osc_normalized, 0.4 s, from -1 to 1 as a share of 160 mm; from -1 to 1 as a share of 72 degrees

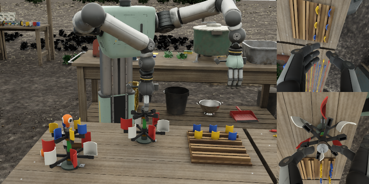R 415 -30 1008, 0 -1 -100, -93 37 0, 41, tips 0 -30 128, 23 103 129, 0 28 130, -23 102 129. L 558 356 1133, 0 0 -100, -92 39 0, 17, tips 0 18 145, 23 -16 147, 0 -17 147, -23 -16 146. Base. Camera 1661 -599 1550, -87 37 -31, 39 92 1

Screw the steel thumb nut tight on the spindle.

[-0.011, -0.003, 0.002, 0.005, 0.009, 0.674, 0.36, 0.000, 0.000, 0.000, 0.000, 0.000, 0.000, 0.000, 0.000, 0.000, 0.000, 0.000, 0.000, 0.000, 0.000, 0.000, 0.000, 0.000, 0.000, 0.73, 0.000, 0.000, 0.000, 0.000, 0.000, 0.000, 0.000, 0.000, 0.000, 0.000, 0.000, 0.000, 0.000, 0.000, 0.000]
